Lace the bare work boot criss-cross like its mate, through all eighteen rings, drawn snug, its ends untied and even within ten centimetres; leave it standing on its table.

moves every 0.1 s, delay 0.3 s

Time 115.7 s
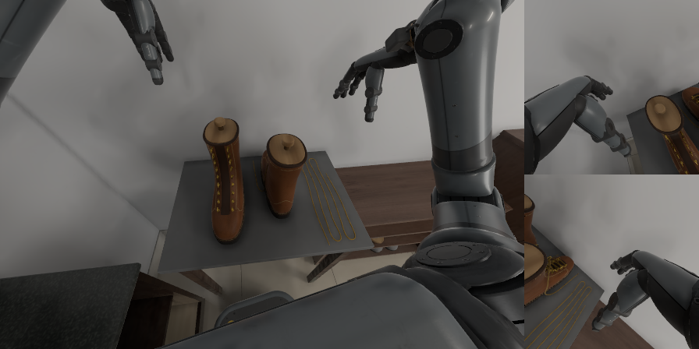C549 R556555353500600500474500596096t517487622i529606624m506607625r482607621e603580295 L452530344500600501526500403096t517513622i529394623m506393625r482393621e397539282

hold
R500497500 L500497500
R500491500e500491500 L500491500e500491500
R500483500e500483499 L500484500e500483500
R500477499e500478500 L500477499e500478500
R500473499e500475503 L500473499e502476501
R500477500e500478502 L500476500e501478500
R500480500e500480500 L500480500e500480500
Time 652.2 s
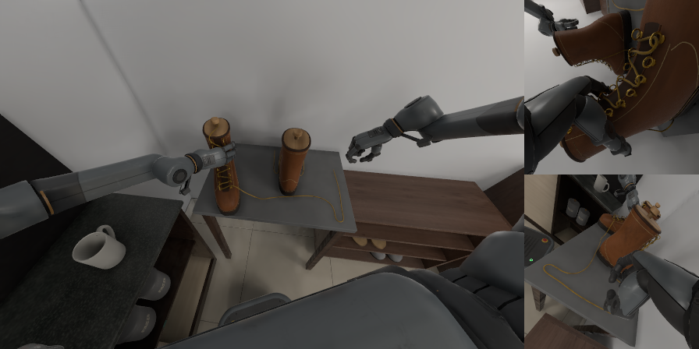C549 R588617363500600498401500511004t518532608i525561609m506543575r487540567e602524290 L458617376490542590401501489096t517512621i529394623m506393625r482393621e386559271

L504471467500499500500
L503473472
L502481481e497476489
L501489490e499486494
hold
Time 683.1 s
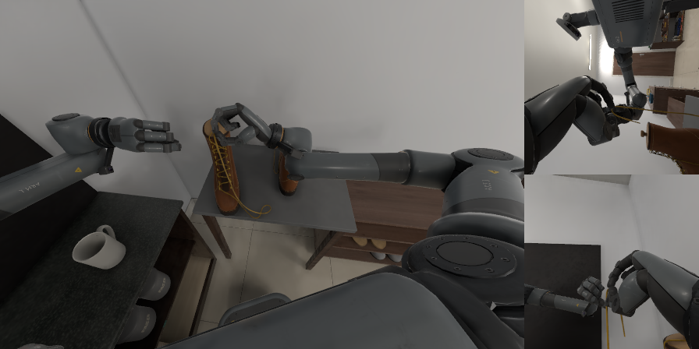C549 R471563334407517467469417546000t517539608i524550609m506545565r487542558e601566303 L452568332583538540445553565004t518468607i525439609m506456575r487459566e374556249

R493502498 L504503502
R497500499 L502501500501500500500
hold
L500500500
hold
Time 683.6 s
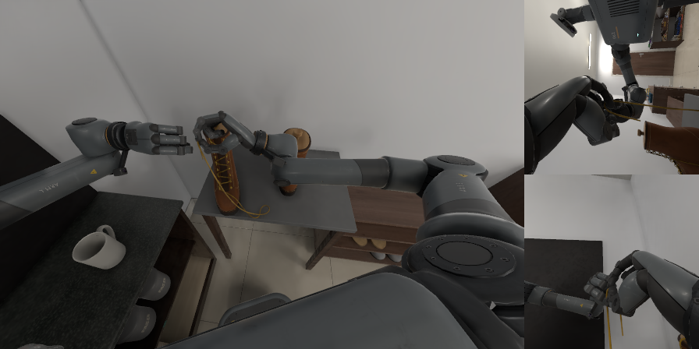C549 R462566332407517467468417546000t517539608i524550609m506545565r487542558e596573306 L456571334584538540445553565004t518468607i525439609m506456575r487459566e376559252

hold
hold
hold
hold
R500500500
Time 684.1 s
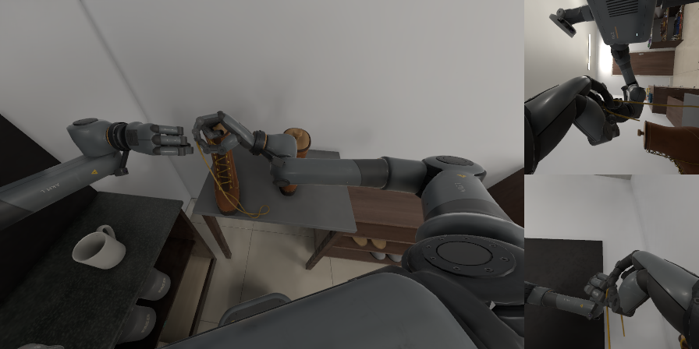C549 R462565331407517467468417546000t517539608i524550609m506545565r487542558e595573306 L456572334584537540445552565004t518468607i525439609m506456575r487459566e376559252

hold
hold
hold
hold
hold
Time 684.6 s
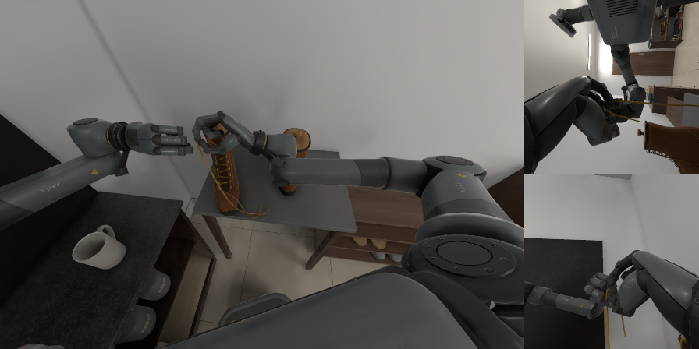C549 R462566332407518467468417546000t517539608i524550609m506545565r487542558e595573306 L456572334584537540445552565004t518468607i525439609m506456575r487459566e376559252

hold
hold
hold
hold
hold
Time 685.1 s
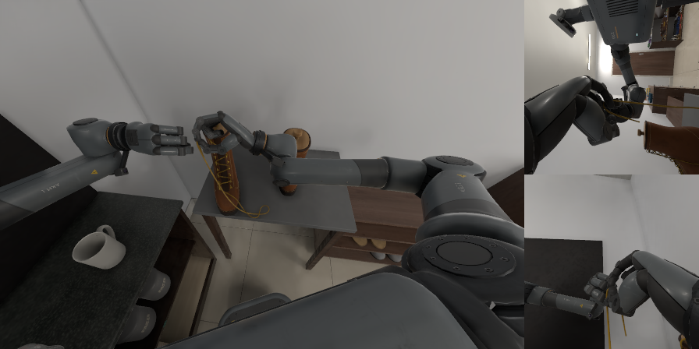C549 R462566332407517467468417546000t517539608i524550609m506545565r487542558e595573306 L456572334584537540445552565004t518468607i525439609m506456575r487459566e376559252

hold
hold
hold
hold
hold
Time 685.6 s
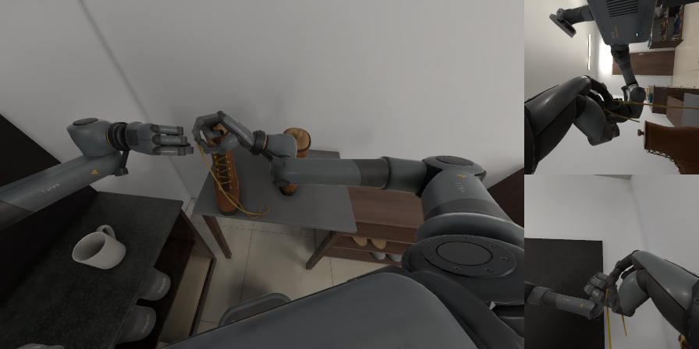C549 R462566332407517467468417546000t517539608i524550609m506545565r487542558e595573306 L456572334584537540445552565004t518468607i525439609m506456575r487459566e376559252

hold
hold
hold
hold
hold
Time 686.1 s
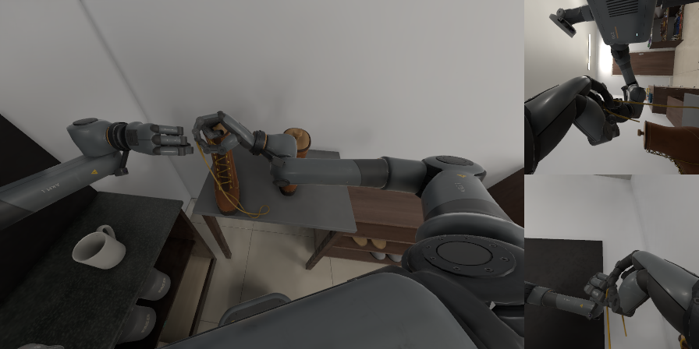C549 R462566332407517467468417546000t517539608i524550609m506545565r487542558e595573306 L456572334584537540445552565004t518468607i525439609m506456575r487459566e376559252

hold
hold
L500500500501502499500
L500501501502506499500
L501502502504510498500
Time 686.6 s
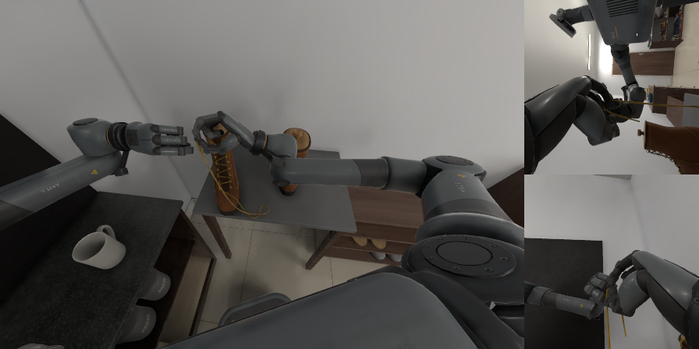C549 R462566332407517467468417546000t517539608i524550609m506545565r487542558e595573306 L456572334584537540445552565004t518468607i525439609m506456575r487459566e376559252

L501502503506514498500
L501503504506516497500
L502503504506517497500
L504503504506516497500
L505503503506513498500e517500524
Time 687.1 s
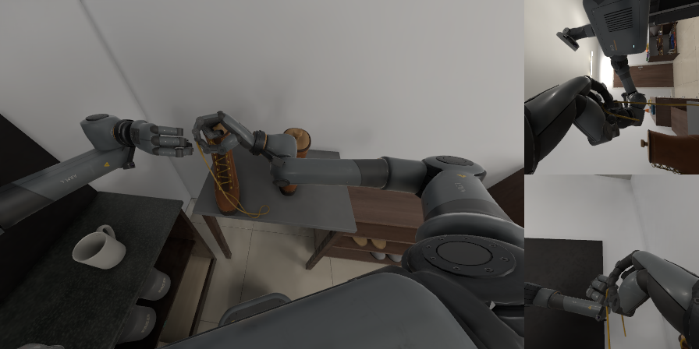C549 R462566332407518467468417546000t517539608i524550609m506545565r487542558e595573306 L457572335591532528459549577004t518468607i525439609m506456575r487459566e379561259

L508503502504509499500
L510502502502505499500
L510503501501503500500
L507502501
L504501500
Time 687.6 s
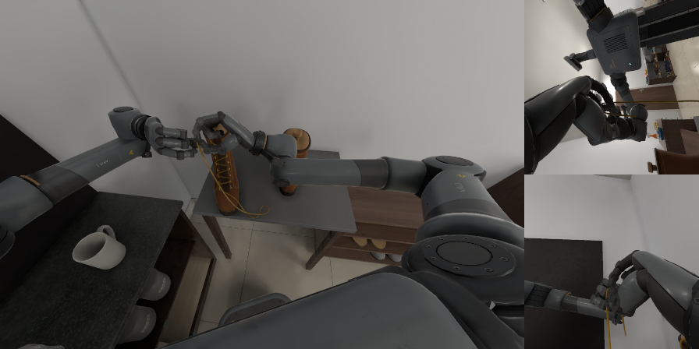C549 R462566332407517467468417546000t517539608i524550609m506545565r487542558e595573306 L460574336596526508481542589004t518468607i525439609m506456575r487459566e388564272

hold
hold
L500500500
hold
Lt500497500i500503500
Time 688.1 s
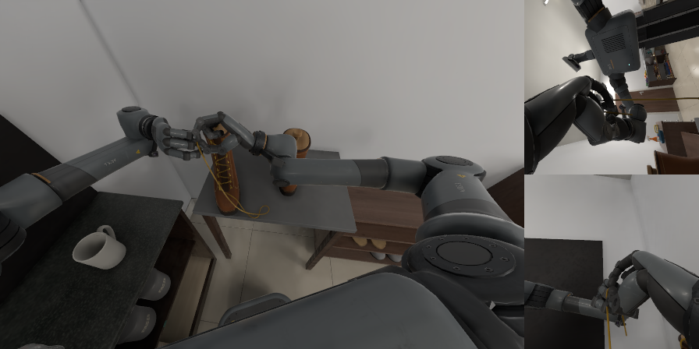C549 R462566332407517467468417546000t517539608i524550609m506545565r487542558e595573306 L462575336596526506483542589004t518468607i525439609m506456575r487459566e390564274

Lt500494500i500505500
Li500505500
Li500505500
Lt500497500i500505500
Lt500497500i500505499
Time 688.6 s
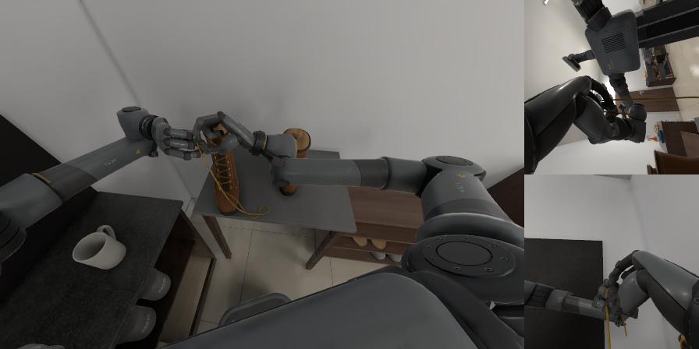C549 R462566332407517467468417546000t517539608i524550609m506545565r487542558e595573306 L462575336596526506483542589000t518465607i525443609m506456575r487459566e390564274

Lt500497500i500506499
Lt500496499i500506498
Lt500495499
Lt500498498i500503498
Lt501496498i500505497m500500497r500500498
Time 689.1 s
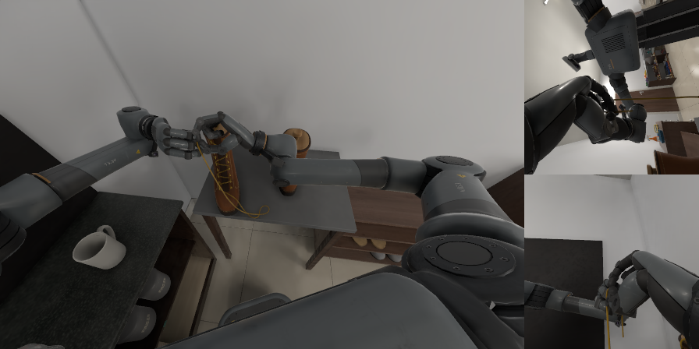C549 R462566332407517467468417546000t517539608i524550609m506545565r487542558e595573306 L462575336596526506483542589000t518462608i524448610m506456575r487459566e390564274

Lr500500497
Lt501495498m500500497
Lm500500497r500500497
Lm500500497r500500497
L498498500m500500497
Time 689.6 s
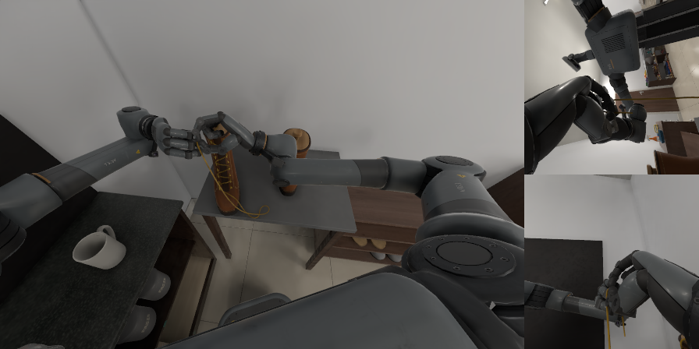C549 R462566332407517467468417546000t517539608i524550609m506545565r487542558e595573306 L462575336596526506483542589000t518461608i524450609m506456572r487459564e390564274

L496497500m500500497r500500497
L495496499m500500497
L495496499m500500497r500499498
L497497499m500499498r500499498
L498498500
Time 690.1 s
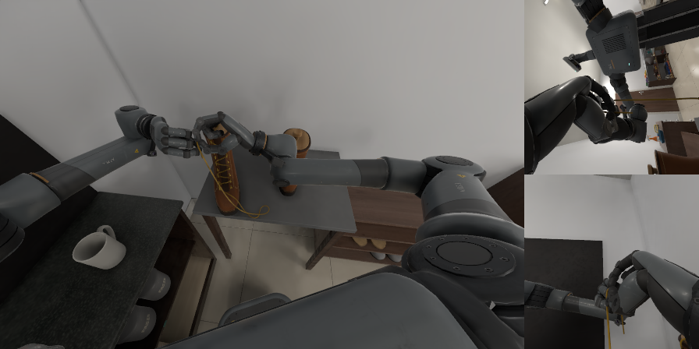C549 R462566332407517467468417546000t517539608i524550609m506545565r487542558e595573306 L461574336596526506483542589000t517461608i524450609m506456568r487459560e390564274

Lr500499499
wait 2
Rt501503498i500497497m500500501
Rt500499499i500502499m500499504r500499504
Rt501495500i501508500m500499508r500499505
Rt500494500i501509500m500499508r500499506
Rt500494501m500500506r500499505
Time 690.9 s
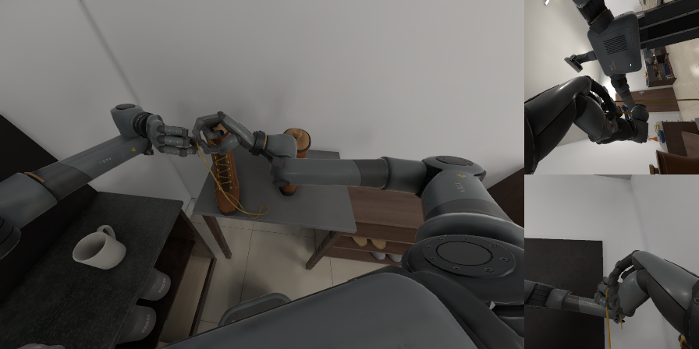C549 R462566332407517467468417546000t517539608i524550609m506545565r487542558e595573306 L460573336596526506483542589000t517461608i524450609m506455565r487458558e390564274

Rt500497500r500499504
hold
Rr500500501
hold
hold
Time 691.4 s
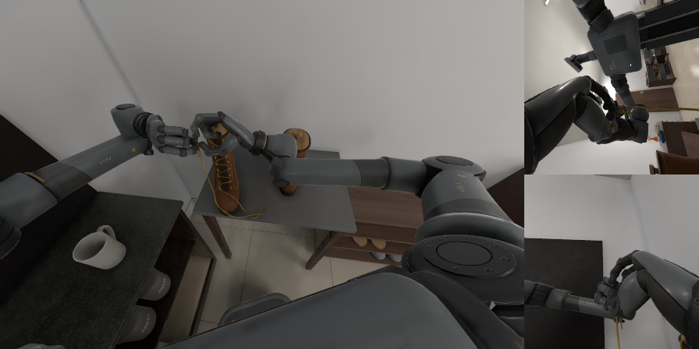C549 R462566332407517467468417546002t517533608i525560609m506543575r487540566e595573306 L460573336596526506483542589000t517461608i524450609m506455565r487458558e390564274

R501500500
R503500501501500498500
R508500503502500494500
R513500504504500490500
R513501504504500490500 Le499495500
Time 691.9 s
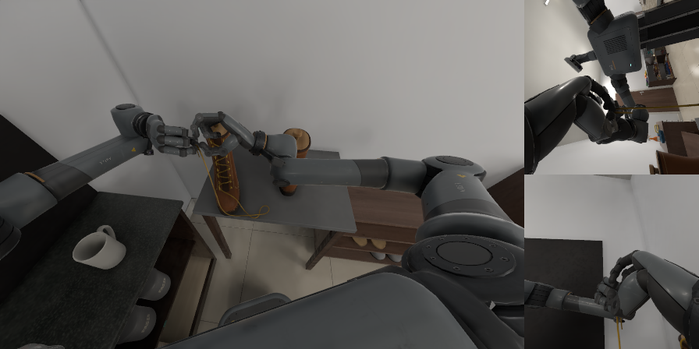C549 R462566332407517467468417546003t517532607i525560609m506544575r487540567e596573306 L460573336596526506483542589000t517461608i524450609m506455565r487458558e390564274

R507500502 Le498487501
Le498481502
L500500500e499479503
Le500479503
Le500480503
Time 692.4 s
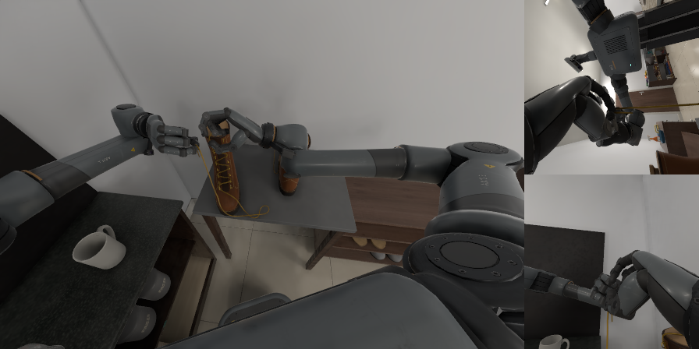C549 R467566333410531468458420542003t517532607i525560609m506544575r487540567e600563305 L460573336596526506483542589000t517461608i524450609m506455565r487458558e389561274

R506501501501500497500 L500501500e501485502
R515501503502501492500 L501502501e502492501
R521502502502502491500 L503508502
R523505499500502494500 L506519503
R523504498499502497500 L509527506
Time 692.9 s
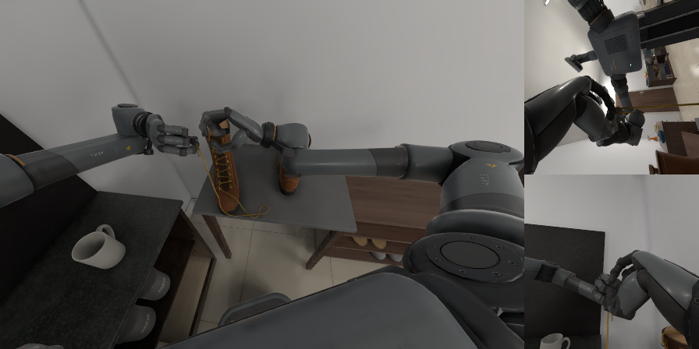C550 R468566333411533468456421542003t517532607i525560609m506544575r487540567e601562304 L460573336596526506483542589000t517461608i524450609m506455565r487458558e389550275

R523505499499502498500 L512535508
R522506498498503498500 L513539508
R522505497498503498500 L513541507
R522505497498502498500 L513541506
R521505497499502498500 L513541505
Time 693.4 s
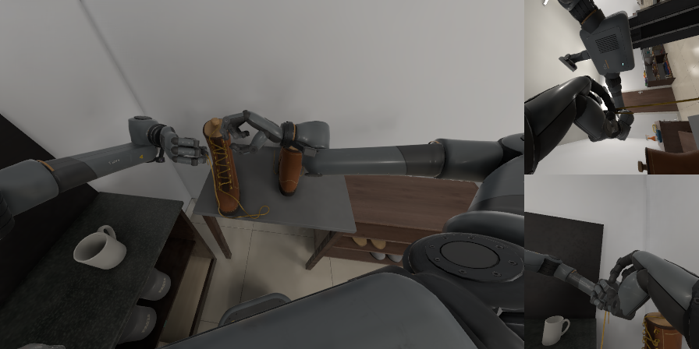C549 R481570334413542472450425544003t517532607i525560609m506544575r487540567e609552296 L464585339596526506483542589000t517461608i524450609m506455565r487458558e394557280

R518505498500503499500 L511539504500498500500e516519506
R512505498500504499500 L509534503500496500500
R506504499502504499500 L506526501499492499500
R502503499503505500500 L502516499498488498500
R500505500504505500500 L498509498497485497500
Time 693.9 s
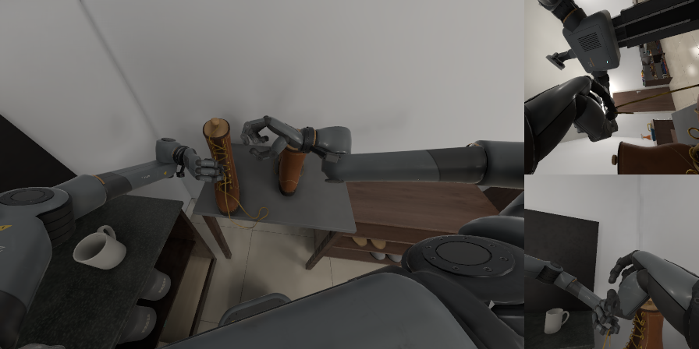C549 R492572332413544476451428549003t517532607i525560609m506544575r487540567e614544286 L471607342597525507483542589000t517461608i524450609m506455565r487458558e404570285

R499506500504505500500 L497505497496483496500
R500506500504505500500 L497504497495482495500
R500507500504505499500 L497503497494483494500
R499509501503505499500 L497503497494483494500
R499509501503505499500e503511497 L498503497494483494500
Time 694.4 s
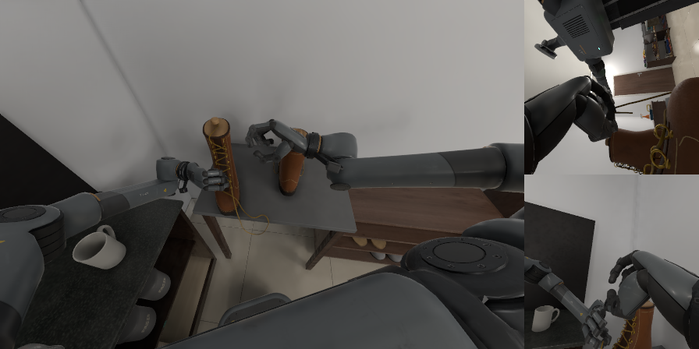C549 R494575333412545487455426549003t517532607i525560609m506544575r487540567e616542283 L472615342594522527465548581000t517461608i524450609m506455565r487458558e398575278

R499509501504505499500e507524492 L498503497493484493500
R500510501504505499500e508533489 L498503497493484493500
R501510502503506499500e506538486 L499503498492484493500e490508477
R501510503503506498500e505542483 L499502498492484492500
R501511503504506498500e502546481 L499502498492485492500
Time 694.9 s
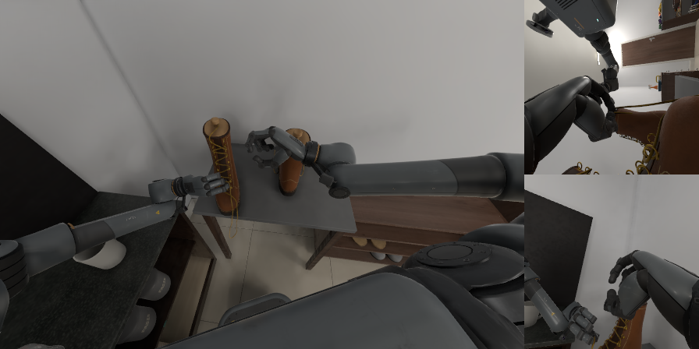C549 R493580333412547498458423548003t517532607i525560609m506544575r487540567e617547281 L470617342583517553449561560000t517461608i524450609m506455565r487458558e388579264

R501511503504506498500e498552477 L498503497492485492500
R500512503503505498500e492557475 L499502498492485492500
R500512503503505498500e486558472 L499502498492485492500
R501513504503506498500e481554471 L499502498491486491500
R501513503503506497500e480545473 L499501498491486491500
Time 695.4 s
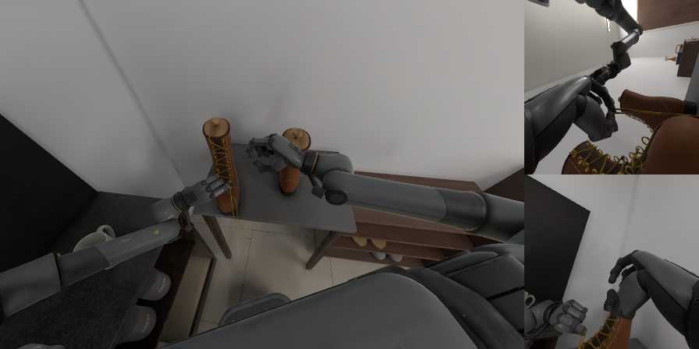C549 R493586335414550511460421547003t517532607i525560609m506544575r487540567e618571272 L469619342566516573445576533000t517461608i524450609m506455565r487458558e384585251

R500514503503505497500e480535478 L500501498491486491500
R499515503503505497500e481529481 L500502498491486491500
R499515503503505497500 L499501499491486491500
R499515503503505497500 L499501499491486491500
R499515503503505497500 L499501499491486491500e516521475
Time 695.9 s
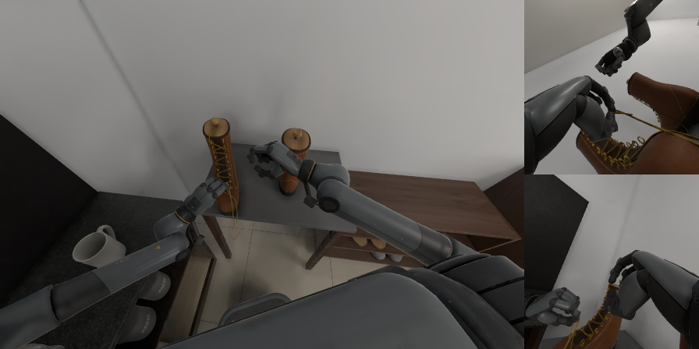C549 R493593337418553522461420547003t517532607i525560609m506544575r487540567e609597258 L468620341548521585453588505000t517461608i524450609m506455565r487458558e384593238

R499516503502505497500 L499501499491486490500
R499515503502505497500 L500500499491487490500
R499516503503505496500 L500501499491487490500
R499517503503505496500 L499501500491487490500
R499517504502504496500 L499500500491487490500e522515486
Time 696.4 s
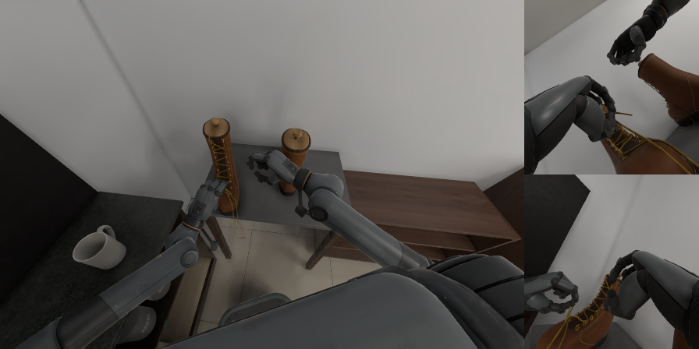C549 R493601339424556532461420546003t517532607i525560609m506544575r487540567e600608250 L466621341529530591472594479000t517461608i524450609m506455565r487458558e392605225

R499517504502504496500 L499500500491487490500
R499518504502505496500 L499501500490487490500
R499518504503505496500 L499501500490487490500
R498518504503504496500 L499500500491487490500
R499517504502504496500 L499501501491487489500
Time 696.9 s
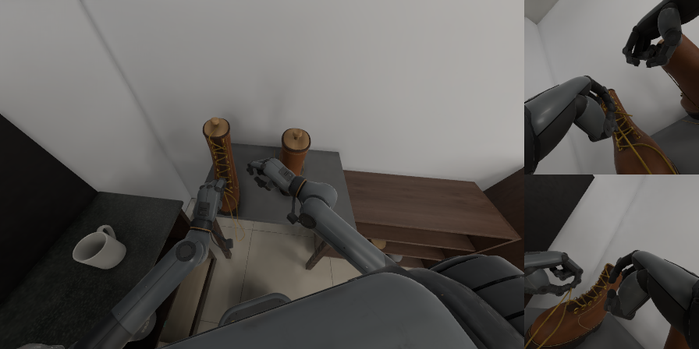C549 R493611341431560541459421546003t517532607i525560609m506544575r487540567e592614244 L466622341514541590497591459000t517461608i524450609m506455565r487458558e405614215

R499516504501504496500 L499501501491488489500
R499514503501503496500 L499501500491488490500
R499509501501502497500 L499500500491487490500
R500505501 L499500501491487489500
L499500501491487489500
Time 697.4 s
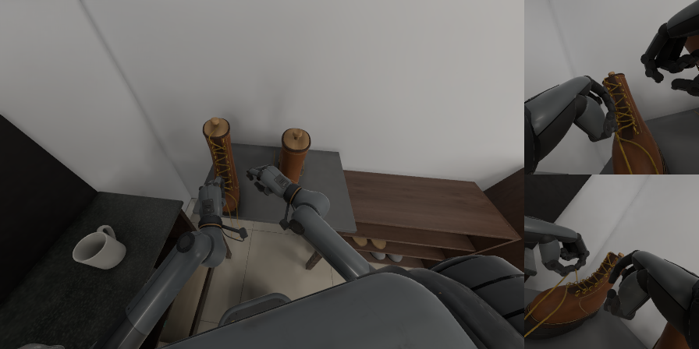C549 R492620344439563549457422546003t517532607i525560609m506544575r487540567e583618238 L464623341503555583526580446000t517461608i524450609m506455565r487458558e414619215

R500501500 L498501501491487490500
R499501500 L498501501491487490500
R496503501 L498500501491487489500e515503518
R492505503 L498500501491487490500e503500527
R488509505 L498501501491487490500e499499530
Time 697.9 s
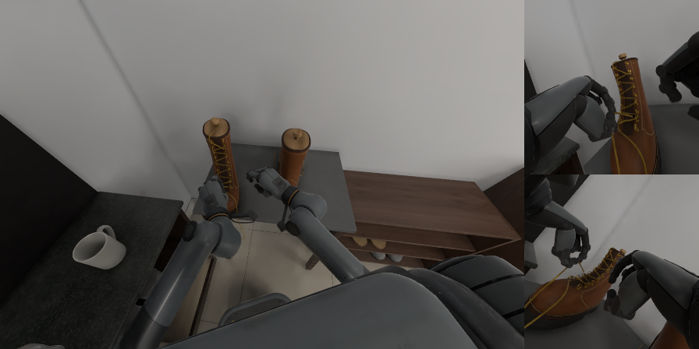C549 R492623344442564550456423546003t517532607i525560609m506544575r487540567e581618237 L463624341496569572554562444000t517461608i524450609m506455565r487458558e427624218

R485512506 L498501501491487490500e500498531
R484513506 L498501502491488490500e505498527
R484513505 L498502504492489491500
R486511505 L498502506494491493500
R490508503 L498503508496494496500
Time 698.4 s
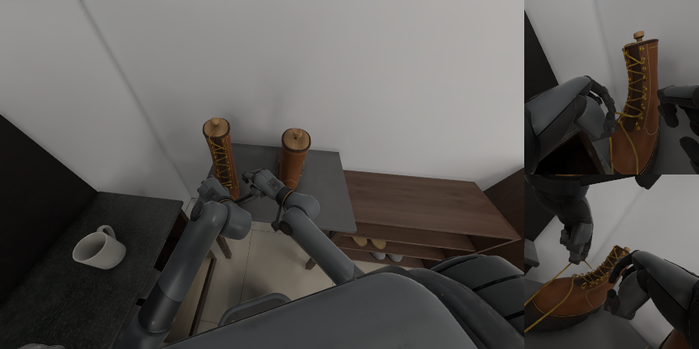C549 R487627346442564550456423546003t517532607i525560609m506544575r487540567e577621239 L462625341495581559578540451000t517461608i524450609m506455565r487458558e431624231

R494504502 L498503507497497498500
L499502505499499499500
R500500500
L499500501
hold
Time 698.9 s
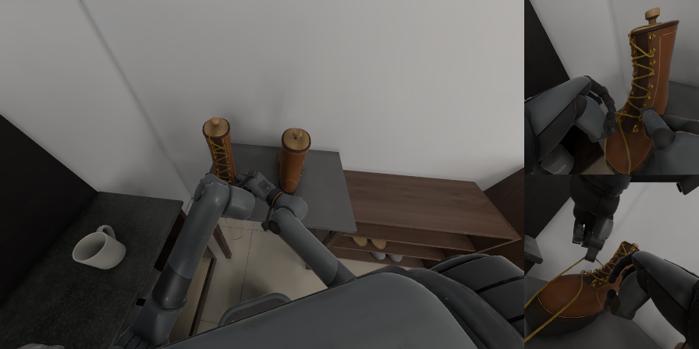C549 R481632349442564550456423546003t517532607i525560609m506544575r487540567e571623242 L461626344497587549588526460000t517461608i524450609m506455565r487458558e438624238

hold
hold
hold
hold
hold
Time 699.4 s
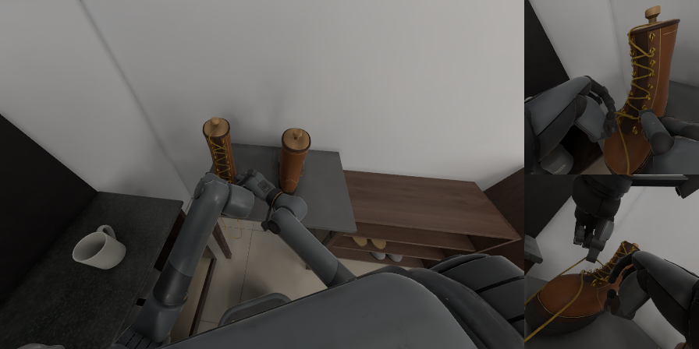C549 R481633349442564550456423546003t517532607i525560609m506544575r487540567e571623242 L461627345497587549588526460000t517461608i524450609m506455565r487458558e438624239

hold
hold
hold
hold
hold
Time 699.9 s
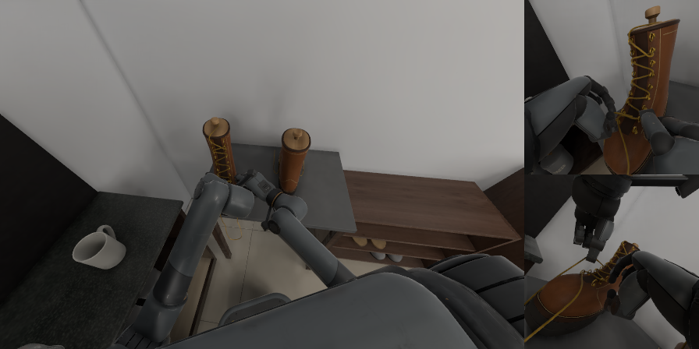C549 R481633349442564550456423546003t517532607i525560609m506544575r487540567e571623242 L461627344497587549588526460000t517461608i524450609m506455565r487458558e438624239

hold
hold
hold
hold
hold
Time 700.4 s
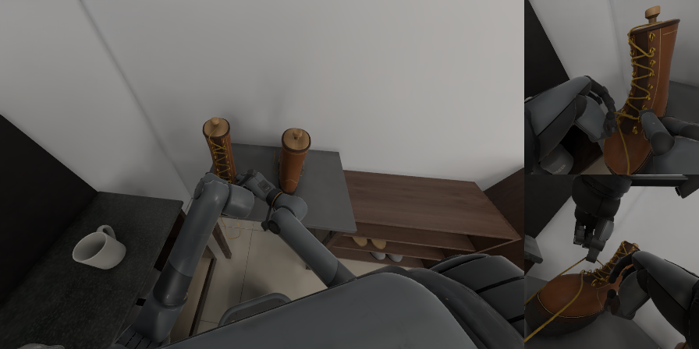C549 R481633349442564550456423546003t517532607i525560609m506544575r487540567e571623242 L461627344497587549588526460000t517461608i524450609m506455565r487458558e438624239

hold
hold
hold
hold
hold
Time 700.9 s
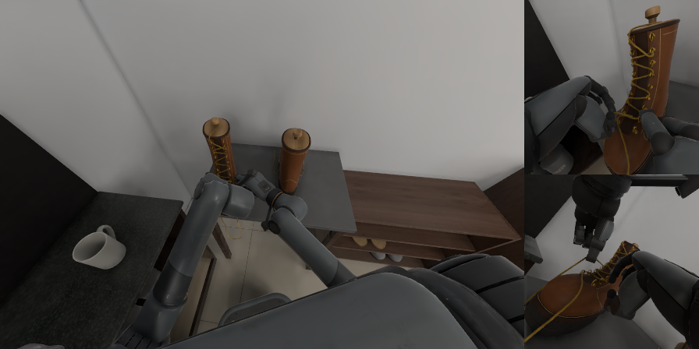C549 R481633349442564550456423546003t517532607i525560609m506544575r487540567e571623242 L461627344497587549588526460000t517461608i524450609m506455565r487458558e438624239

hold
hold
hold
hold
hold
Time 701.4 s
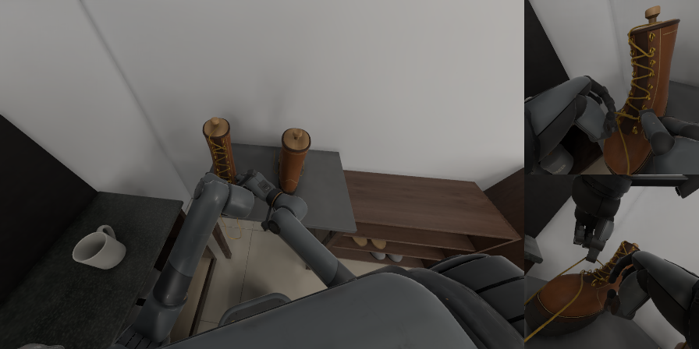C549 R481633349442564550456423546003t517532607i525560609m506544575r487540567e571623242 L461627344497587549588526460000t517461608i524450609m506455565r487458558e438624239

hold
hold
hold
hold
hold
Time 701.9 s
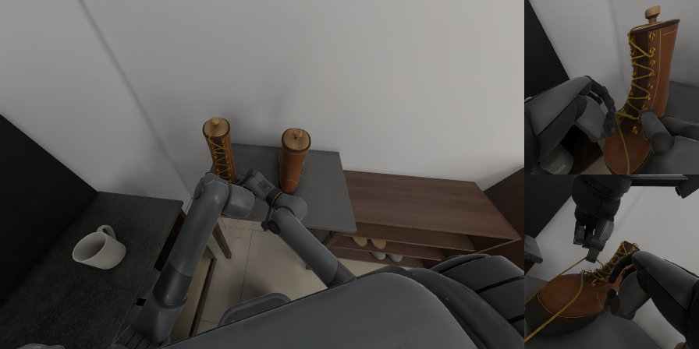C549 R481633349442564550456423546003t517532607i525560609m506544575r487540567e571623242 L461627344497587549588526460000t517461608i524450609m506455565r487458558e438624239

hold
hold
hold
L499500500498502502500
L498500500496504503500
